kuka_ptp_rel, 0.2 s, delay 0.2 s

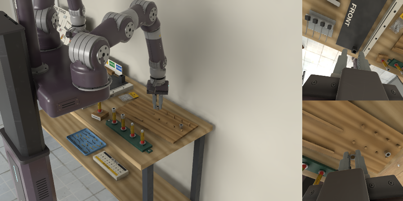R joints -22 79 -4 88 -1 17 -24, 463 -25 842, 0 -1 -100, 74 -67 1, 16. L joints 42 23 45 92 0 20 -22, 319 421 982, 0 0 -100, 34 -94 0, 27. Torso joints 851. Base. Camera -435 -1180 1749, 51 69 -52, 80 -60 0

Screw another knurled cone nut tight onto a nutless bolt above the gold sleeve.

R: PTP_REL {A1 -0.54, A2 -2.71, A3 1.97, A4 4.73, A5 0.29, A6 -4.17, A7 -7.96}
R: GRIP(0.2)
